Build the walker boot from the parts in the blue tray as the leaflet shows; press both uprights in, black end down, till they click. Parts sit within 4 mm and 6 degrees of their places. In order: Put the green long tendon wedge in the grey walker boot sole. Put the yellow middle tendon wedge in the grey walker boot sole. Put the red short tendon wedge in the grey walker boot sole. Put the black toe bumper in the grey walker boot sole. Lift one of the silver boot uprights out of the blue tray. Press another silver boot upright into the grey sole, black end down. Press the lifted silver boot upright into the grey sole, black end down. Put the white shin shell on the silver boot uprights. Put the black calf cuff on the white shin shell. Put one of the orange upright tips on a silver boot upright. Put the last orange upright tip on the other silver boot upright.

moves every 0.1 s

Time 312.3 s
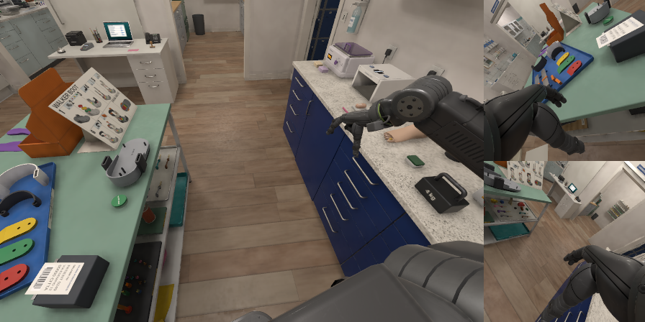C546 R572589356500600500460500592081t513489603i520589604m505590605r491533555l482532550e621565275 L340640218500600501553501415070t513502605i520419605m505419605r492467556l482468550e408574155 E478546

B524496499
B534495499
B542493499
B549492499
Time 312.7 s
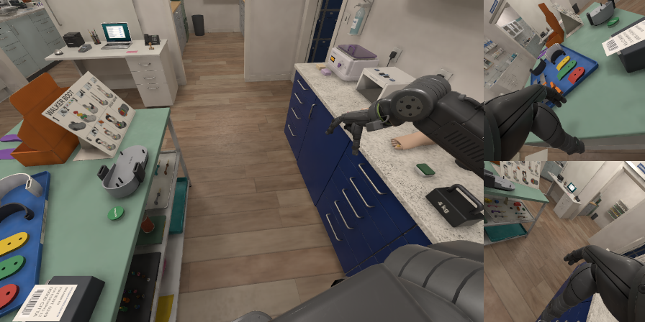C546 R572589356500600500460500592081t513489603i520589604m505590605r491533555l482532550e622565273 L340640217500600501553500415070t513502605i520419605m505419605r492467556l482468550e408574153 E478546

B555491498
B560491498
B562490499
B563490499
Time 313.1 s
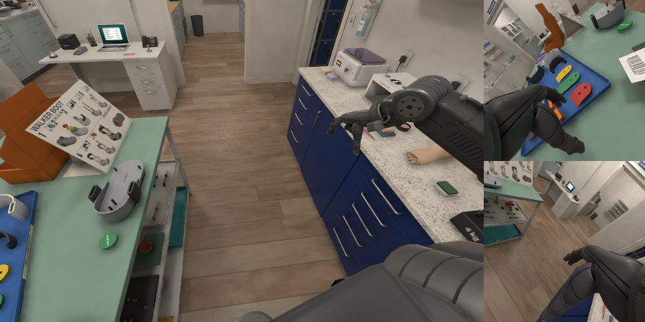C546 R572589356500600500460500592081t513489603i520589604m505590605r491533555l482532550e622565271 L341640217500600501553500415070t513502605i520419605m505419605r492467556l482468550e409574151 E478546

B563490498
B560491498
B556492499
B551492499
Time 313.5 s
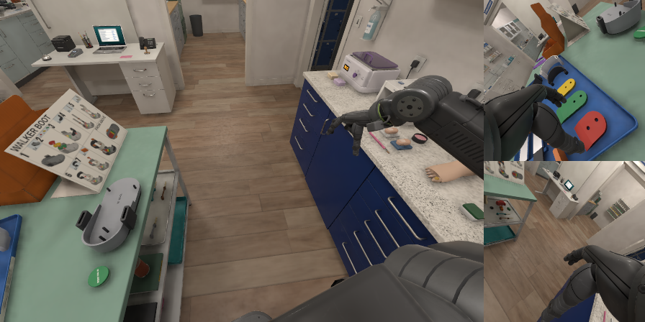C547 R572590355500600500460500592081t513489603i520589604m505590605r491533555l482532550e622565271 L340640217500600500553500415070t513502605i520419605m505419605r492467556l482468550e409574151 E478546

B544493499
B535494499
B526496499
B517498499
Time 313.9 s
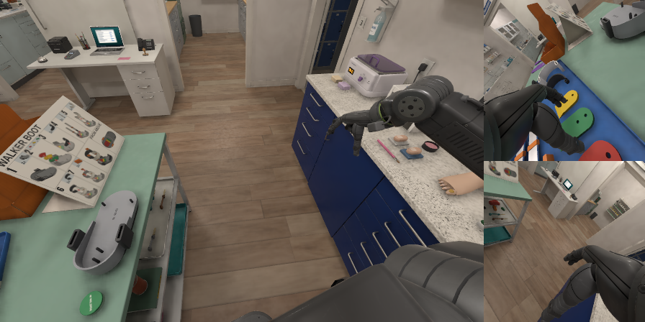C547 R572590355500600500460500592081t513489603i520589604m505590605r491533555l482532550e622565272 L341640216500600500553500415070t513502605i520419605m505419605r492467556l482468550e408574152 E478546

hold
hold
hold
hold
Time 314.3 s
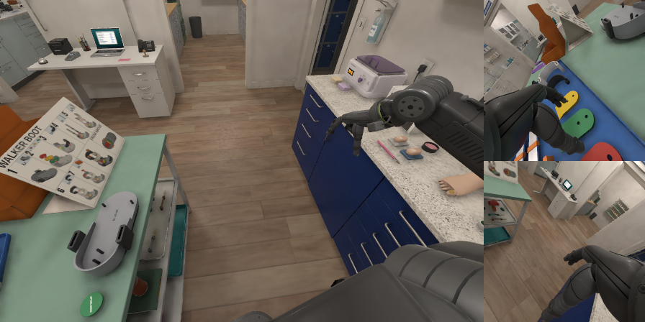C546 R572589356500600500460500592081t513489603i520589604m505590605r491533555l482532550e621565275 L340640217500600501553501415070t513502605i520419605m505419605r492467556l482468550e408574155 E478546

hold
hold
hold
hold
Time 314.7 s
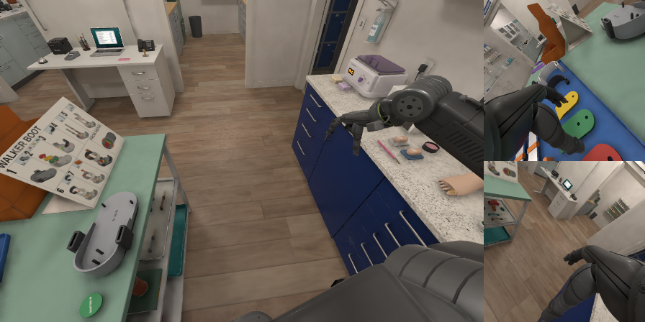C546 R572589355500600500460500592081t513489603i520589604m505590605r491533555l482532550e621565274 L340640217500600500553500415070t513502605i520419605m505419605r492467556l482468550e408574154 E478546

hold
hold
hold
hold
E507500
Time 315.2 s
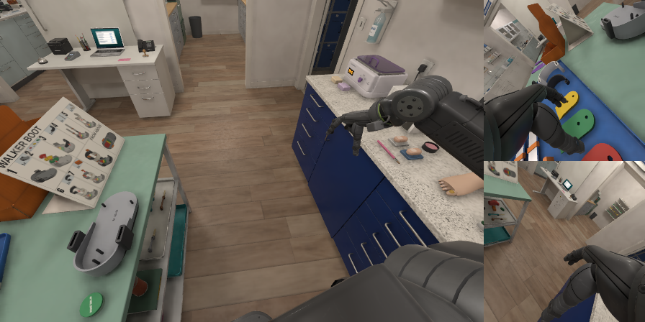C546 R572589356500600500460500592081t513489603i520589604m505590605r491533555l482532550e621565274 L340640217500600501553500415070t513502605i520419605m505419605r492467556l482468550e408574154 E478546

E527501
E558502
E591504
E620505
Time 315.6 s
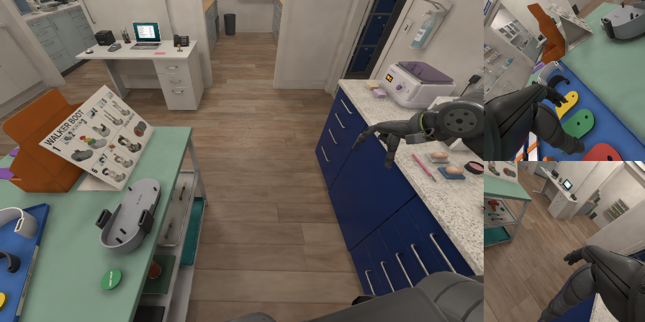C547 R595589339500600500479500598081t513489603i520589604m505590605r491533555l482532550e628565250 L341640249500600501535500406070t513502605i520419605m505419605r492467556l482468550e395574175 E489547

E640505
E649505
E646505
E632505
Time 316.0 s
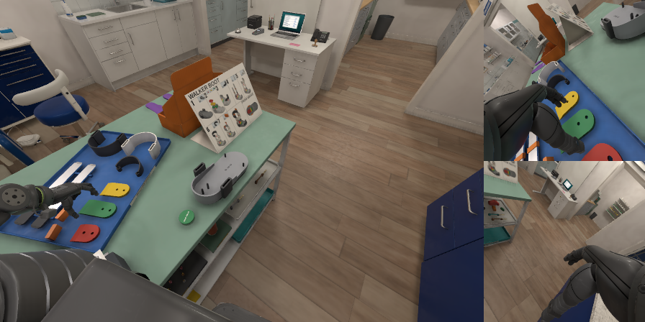C548 R641589265500600500540500592081t513489603i520589604m505590605r491533555l482532550e615565173 L381639339500600500474500403070t513502605i520419605m505419605r492467556l482468550e382573247 E525548

E607504
E574503
hold
hold
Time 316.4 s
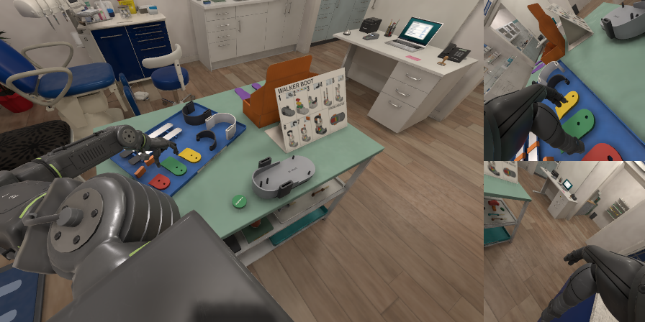C549 R643589210500600500571500570081t513489603i520589604m505590605r491533555l482532550e586564135 L430639376501600500440500420070t513502605i520419605m505419605r492467556l482468550e396573290 E547549

hold
hold
hold
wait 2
L498506509
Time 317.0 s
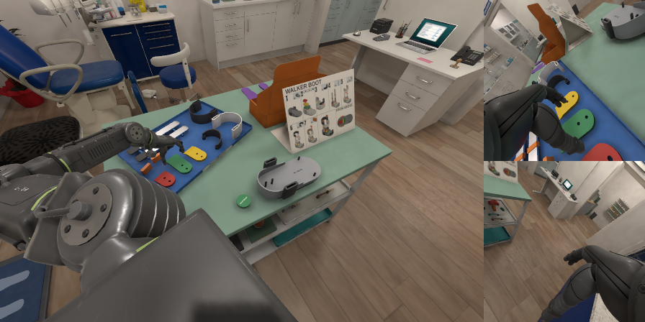C549 R643588207500600500572500569081t513489603i520589604m505590605r491533555l482532550e584564133 L433639377501600500439500421070t513502605i520419605m505419605r492467556l482468550e398573292 E548549

L496514519
L494525531
L492532537
L493533531
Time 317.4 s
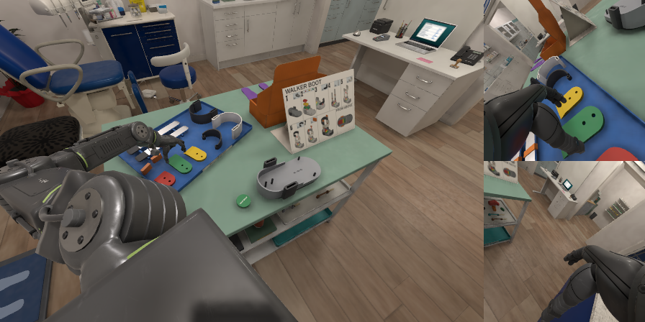C549 R643588207500600500572500569081t513489603i520589604m505590605r491533555l482532550e584564133 L431647386501600499438500421070t513502605i520419605m505419605r492467556l482468550e401576300 E548549

L495530521
L497521510
hold
hold
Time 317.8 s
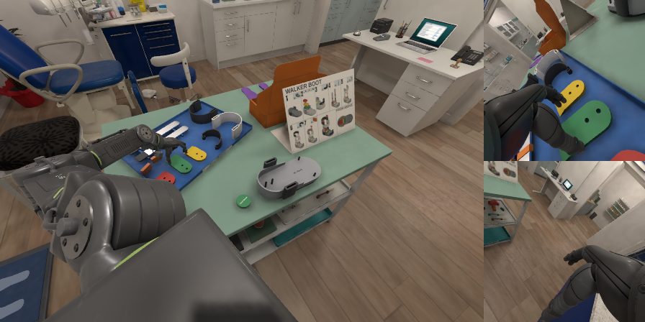C549 R643588207500600500572500569081t513489603i520589604m505590605r491533555l482532550e584564133 L430654390501600500438500421070t513502605i520419605m505419605r492467556l482468550e406581306 E548549

hold
hold
hold
L499512499500500501500e505511499
L499523499e513528496
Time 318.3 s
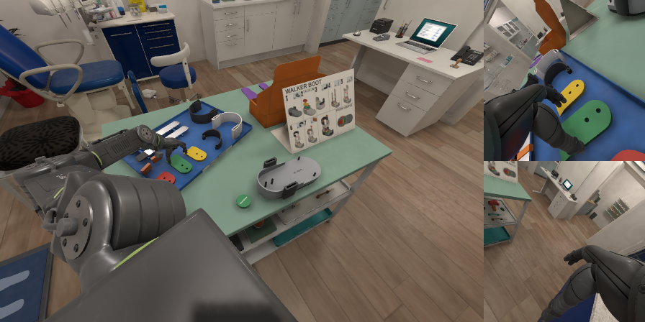C549 R643588207500600500572500569081t513489603i520589604m505590605r491533555l482532550e584564133 L430655390500600500439500421070t513502605i520419605m505419605r492467556l482468550e406582306 E548549

L499531499e520540494
L500531499e522541494
L501523498e517529496
hold
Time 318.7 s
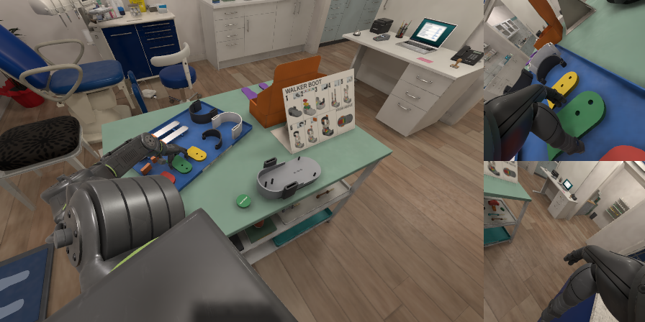C549 R643588207500600500572500569081t513489603i520589604m505590605r491533555l482532550e584564133 L430664390500600500439500421070t513502605i520419605m505419605r492467556l482468550e412593304 E548549

hold
L500501499
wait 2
Lt500497500i500503500m500503500
Lt500492500i500508500m500509500
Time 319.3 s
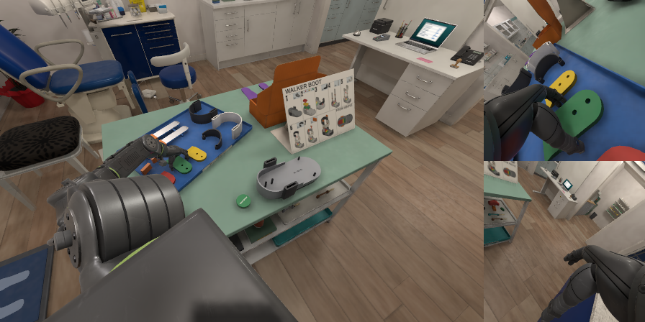C549 R643588207500600500572500569081t513489603i520589604m505590605r491533555l482532550e584564133 L430665390500600500439500421069t513501605i520420605m505419605r492467556l482468550e413595304 E548549

Lt500488500i500512500m500512500
Lt500496500i500502500m500502500
Lt500484499i500506500m500506499r500499498l500499499
Lt502470495i499513499m500512498r500500497l500500498
Lt503462492i499519498m500518497
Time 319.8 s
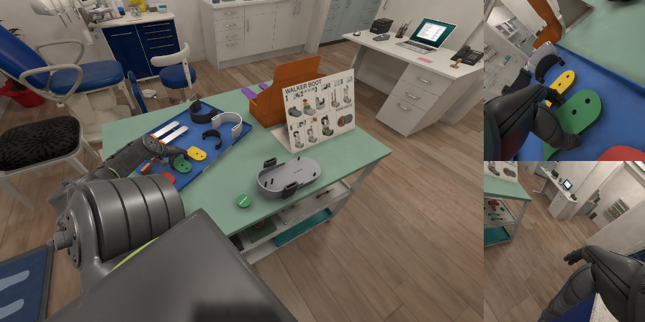C549 R643588207500600500572500569081t513489603i520589604m505590605r491533555l482532550e584564133 L430665390500600500439500421055t513493604i520426605m505426605r492466554l482467549e413595304 E548549

Lt503464492i498520498r500500498l501500498
Lt503462490i498523497m499521496r500500498l501500498
Lr500500498
Lr500500498l500500498
Lt502465492i499520498m500518497r500500498l500500498
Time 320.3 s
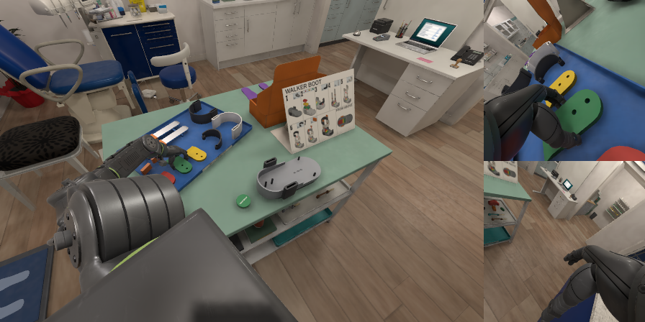C549 R643588207500600500572500569081t513489603i520589604m505590605r491533555l482532550e584564133 L430665390500600500438500421054t513493605i519427605m505427605r492467550l482467546e413595304 E548549

Lt502467493i499519498m500517497r500500498
Lt502469493i499518498m500516497r500499498l500499498
Lt502471494i499517498m500515497
Lt501472495i499516499m500514498
L500498500i499515499r500499499l500499499
L501488499t501472495
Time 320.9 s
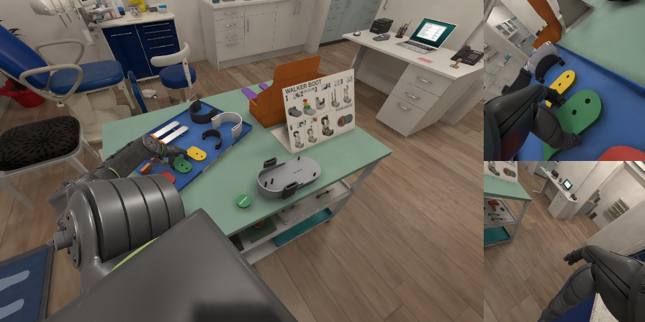C549 R643588207500600500572500569081t513489603i520589604m505590605r491533555l482532550e584564133 L430665390500600500439500421054t513494605i520427605m505427605r492465548l482466543e413595304 E548549

L505476498500501500500
L517465495500509500500
L532457491500518500500t502471495i499516499r499499499
L548454486500527500500
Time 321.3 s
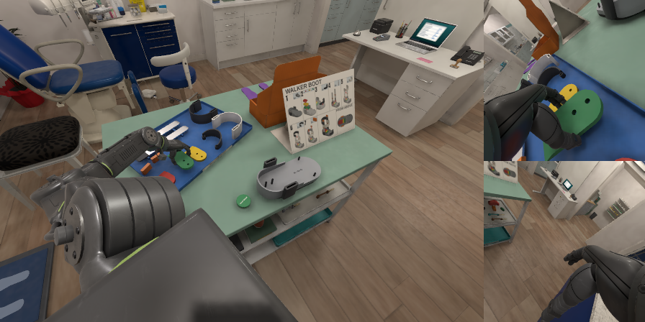C549 R643588207500600500572500569081t513489603i520589604m505590605r491533555l482532550e584564133 L436654388499600500430500428054t513494604i520427605m505427605r491465547l482465543e410590303 E548549

L558453483499532500500t502470494m500515497
L563452482499535500500
L566452481499537499500e503483521
L567453480499538499500t502469494i499517498m500516497e507484526
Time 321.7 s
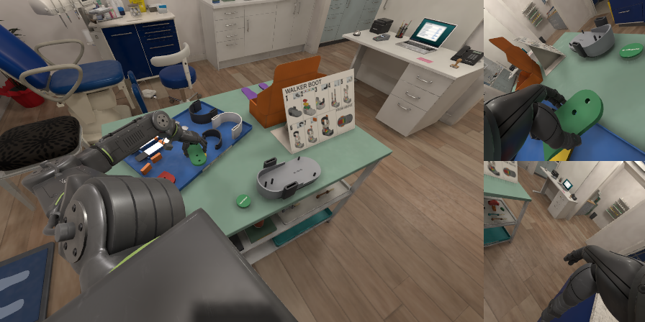C549 R643588207500600500572500569081t513489603i520589604m505590605r491533555l482532550e584564133 L456639383499600500409499459054t513494604i520427605m505427605r491464547l482465543e408584307 E548549

L568454480499538499500e511482531
L569461480500538499500e515474539
L570467480500539499500e518444550
L572479479500541500500t503470495e532419563
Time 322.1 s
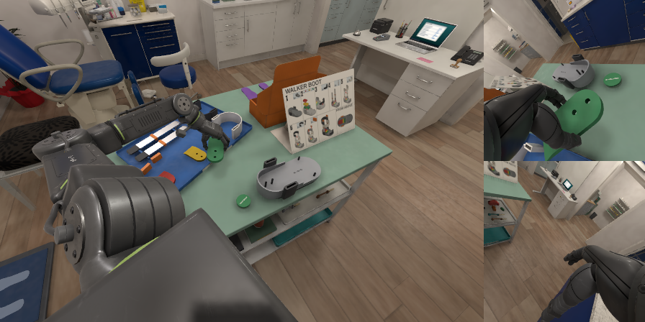C549 R643588207500600500572500569081t513489603i520589604m505590605r491533555l482532550e584564133 L478627377499600501400499500054t513494604i520427605m506427605r491464547l482465543e411575319 E548549

L574492478499543500500e552412568
Re500500500 L577506477499543500500t503471495i499516499m499515498e572431565
L579517477499543499500e584461557
Re500500500 L580524476499542499500t502469494m499514497e588491545
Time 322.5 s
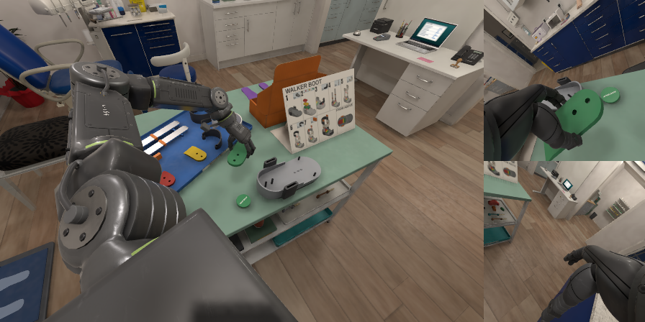C549 R643588207500600500572500569081t513489603i520589604m505590605r491533555l482532550e583564133 L501628371498600501411498546054t514494605i520427605m505427605r491464547l482465543e430550339 E548549

Re500499500 L580529475499542498500t502468494m500515497e588515535
L577529475499541498500t502467494i499517499e586526524
L571528476499538498500t502467493i499517498
L557525480499530498500
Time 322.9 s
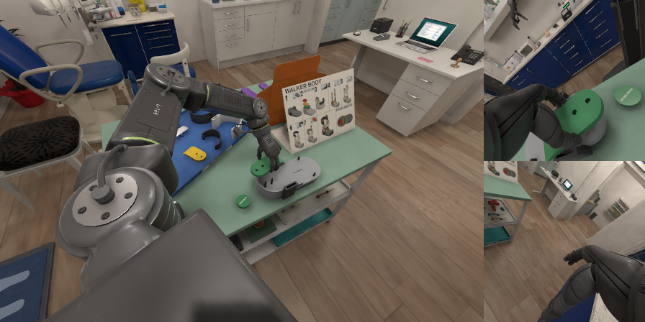C549 R643589207500600500572500569081t513489603i520589604m505590605r491533555l482532550e583564132 L525637364499600501439499579054t514494605i520428605m505427605r491464547l482465543e457556349 E548549

L541522485499522499500
L524521491500513499500
L511519495
L503514498
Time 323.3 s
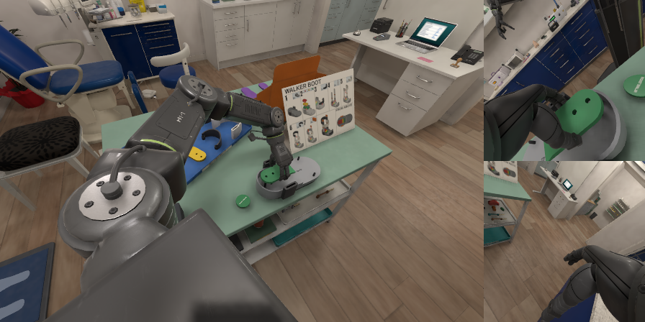C549 R642589207500600500572500569081t513489603i520589604m505590605r491533555l482532550e582564133 L533644362500600500452500588054t514494605i520428605m505427605r491464547l482465543e471562349 E548549

Lt501468494
hold
hold
Lt502469494i498516498m499514497
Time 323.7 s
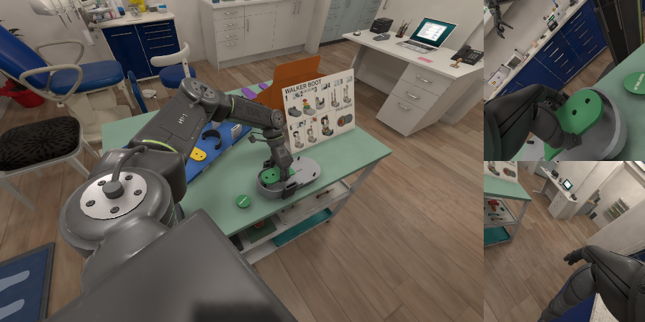C549 R642589207500600500572500569081t513489603i520589604m505590605r491533555l482532550e583564133 L534646362500600500452500588054t513494605i520428605m505427605r491464547l482465543e472564349 E548549

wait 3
Lt501470495i500515499
L498499499
hold
hold
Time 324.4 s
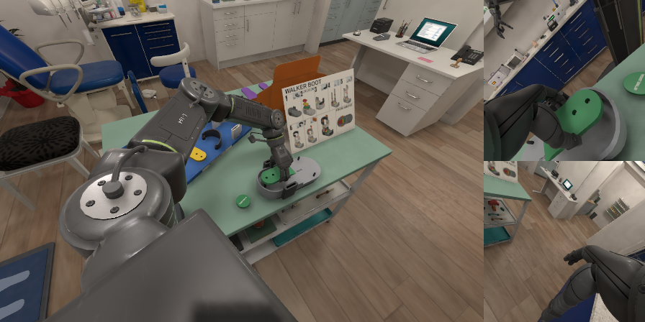C549 R642589207500600500572500569081t513489603i520589604m505590605r491533555l482532550e583564133 L533645362500600500452500588054t513494605i520427605m505427605r491464547l482465543e472564349 E548549

hold
L498504499500501498500t502469494i499516499m500514497
L498508499501501497500
L498512499501501497500
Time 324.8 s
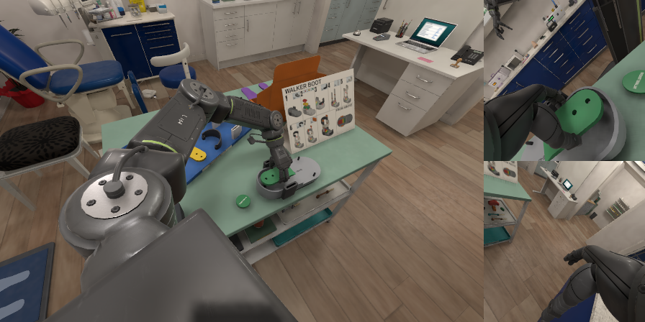C549 R642589207500600500572500569081t513489603i520589604m505590605r491533555l482532550e583564133 L533647361502600501453500588054t513494605i520427605m505427605r491464547l482465543e471564349 E548549

L499514499t502467493i498517498m500515497
L499518499
L500520500
L499522499
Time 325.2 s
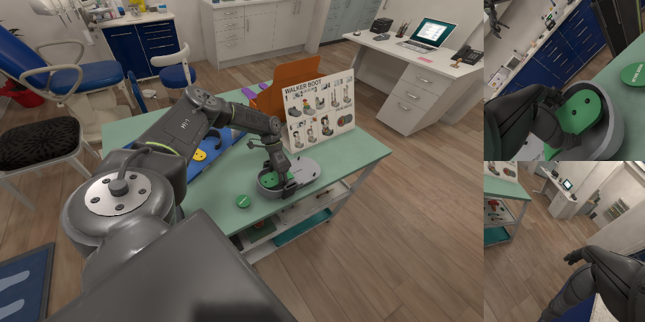C549 R642589207500600500572500569081t513489603i520589604m505590605r491533555l482532550e583564133 L533653361503600501453500588054t513494604i519427605m505427605r491464547l482465543e473568348 E548549

L499520499
L499514499
hold
hold
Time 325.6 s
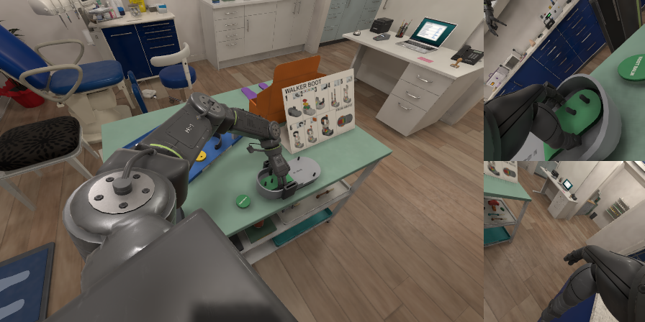C549 R642589207500600500572500569081t513489603i520589604m505590605r491533555l482532550e583564132 L533657361503600501453500588054t513494604i519428605m505427605r491464547l482465543e475572347 E548549

Lt502468494
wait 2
Le498506499
Lt502469494i499516498e494511497
Le492516496
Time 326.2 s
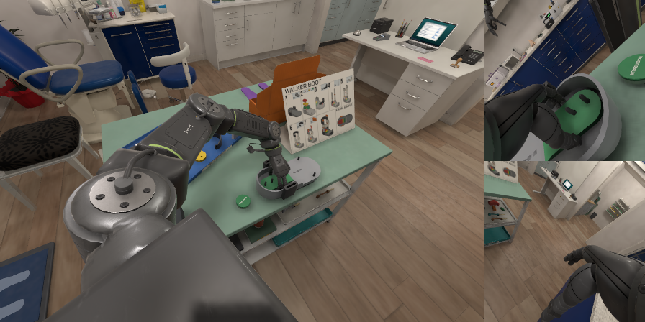C549 R642589207500600500572500569081t513489603i520589604m505590605r491533555l482532550e583564133 L533657361503600501453500588054t512494605i519428605m505427605r491464547l482465543e474573347 E548549

Le492519495
Le492520494
Le493521493
Lt501481499i500509500m500508499
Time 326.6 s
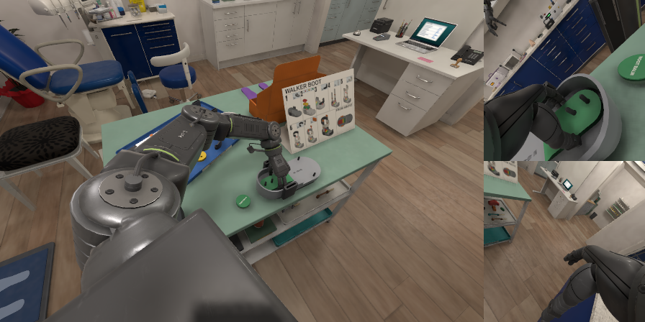C549 R642589207500600500572500569081t513489603i520589604m505590605r491533555l482532550e583564132 L533657361503600501453500588054t512494604i519428605m505428605r491464547l482465543e471579345 E548549

L498499500t500497500i500501500m500501500
Lt500501500i500499500m500499500
Lt500501500i500498500m500498500
Lt500501500i500498500m500498500
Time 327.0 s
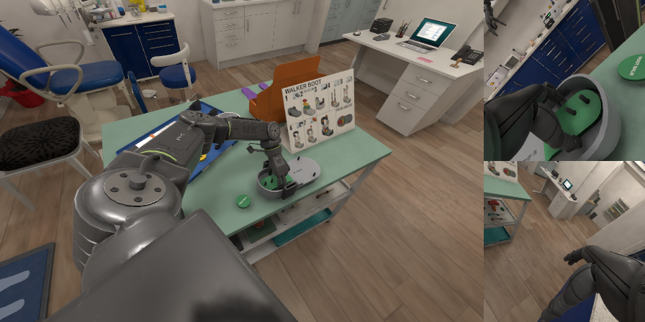C549 R642589207500600500572500569081t513489603i520589604m505590605r491533555l482532550e583564133 L533657361503600501453500588059t512497604i520426605m505426605r491464547l482465543e470581344 E548549

Lt500502500i500498500m500498500
Lt500507500i500494500m500494500r500500501l500500501
Lt500505500i500495500m500495500r500501503l500501503
L499494500t500502500i500498500m500498500r501503504l501502503
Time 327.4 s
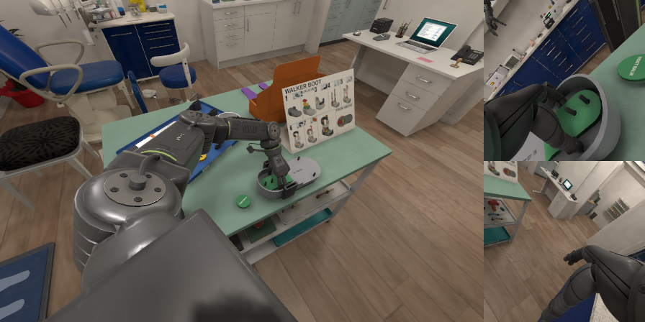C549 R643589207500600500572500569081t513489603i520589604m505590605r491533555l482532550e583564133 L533657361503600501453500588069t512502604i520420605m505422605r491465548l482466544e470581344 E548549

L499484499r500501505l501501504
L499473499t500498500l500500503
L499463499r500500502
L495461502500497500500r500500502l500500501
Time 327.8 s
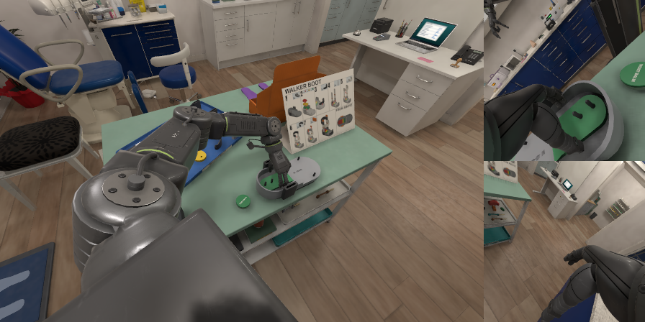C549 R642589207500600500572500569081t513489603i520589604m505590605r491533555l482532550e583564133 L533651361503600502453500588067t512501605i520421605m505421605r491466553l482467548e467577345 E548549

L485467507500491500500l500500501
L471477514499481500500r500500502
L456489522499471500500
L444497527499463500500l501500501
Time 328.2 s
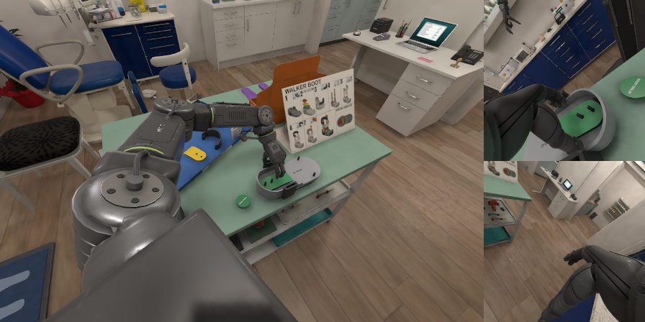C549 R642589207500600500572500569081t513489603i520589604m505590605r491533555l482532550e583564133 L526642365503600502439500579067t512500605i520421605m505421605r492466555l481467549e456572346 E548549

L437502530499459500500
L435503532499457500500
L434503532499457500500
L434504533499457501500
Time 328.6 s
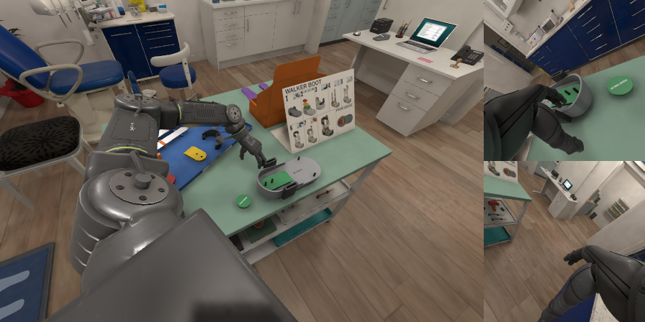C549 R643589207500600500572500569081t513489603i520589604m505590605r491533555l482532550e583564133 L507643375502600502410501543067t512500605i520421605m505421605r492466556l482467550e438568341 E548549

L434504533500456501500
L434505533500456501500
L434505532500456500500
L434505532500457500500
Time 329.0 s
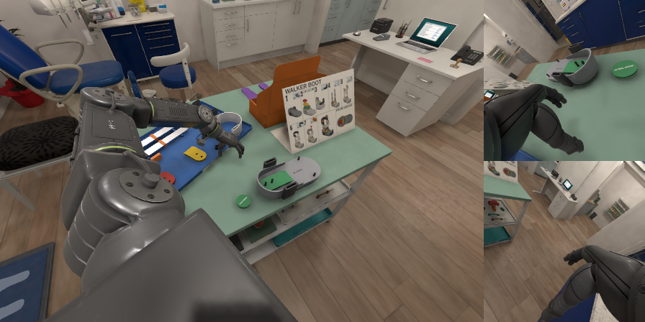C549 R643589207500600500572500569081t513489603i520589604m505590605r491533555l482532550e583564133 L486645386500600501400500496067t512500605i520421605m505421605r492466556l482467550e426561336 E548549

L434506532500457500500
L434506533500457500500
L434506532500456500500
L436506531500457500500
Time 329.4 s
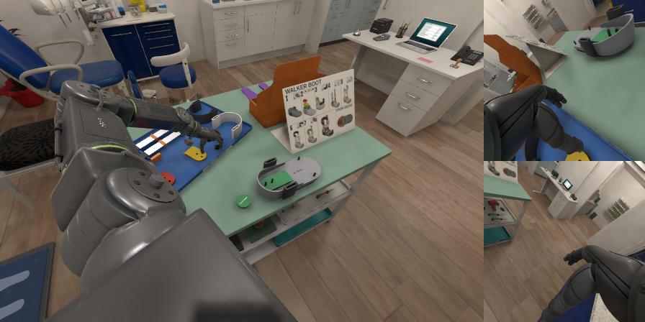C549 R643589207500600500572500569081t513489603i520589604m505590605r491533555l482532550e584564133 L465647396500600500413500450067t512500605i520421605m505421605r492466556l482467550e422557333 E548549

L440507529500459500500
L450510524500466500500
L466514516500477501500
L481518509
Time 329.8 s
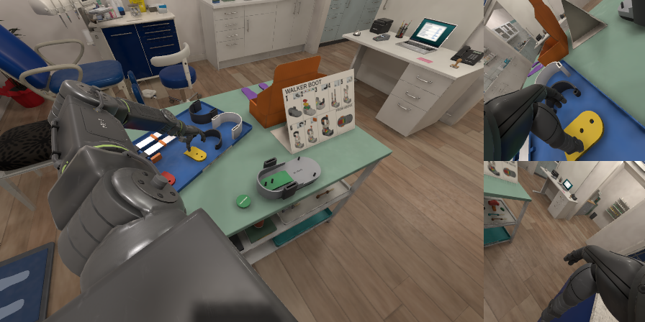C549 R643589207500600500572500569081t513489603i520589604m505590605r491533555l482532550e584564133 L448650405501600500439500421067t512500605i520421605m505421605r492466556l482467550e421558333 E548549

L492515503501495501500
L496509501501498500500
hold
hold
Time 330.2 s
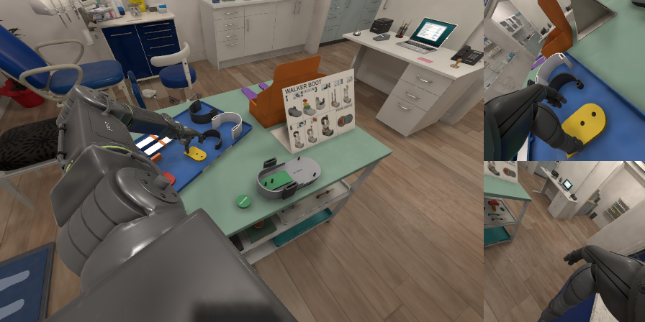C549 R643589207500600500572500569081t513489603i520589604m505590605r491533555l482532550e583564133 L446654406500600500443500418067t512500605i520421605m505421605r492466556l482467550e422560333 E548549

hold
hold
L501508498t500502500i500499500m500498500
L501516498
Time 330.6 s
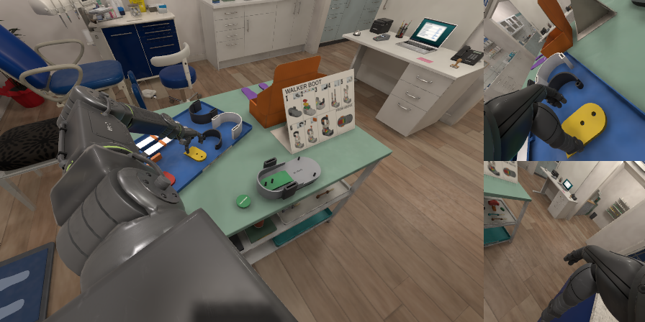C549 R643589207500600500572500569081t513489603i520589604m505590605r491533555l482532550e584564133 L446654406500600500443500418068t512501605i520421605m505421605r492466556l482467550e423561334 E548549

L501523498i500499500
L500525498
L499523499
L499520499
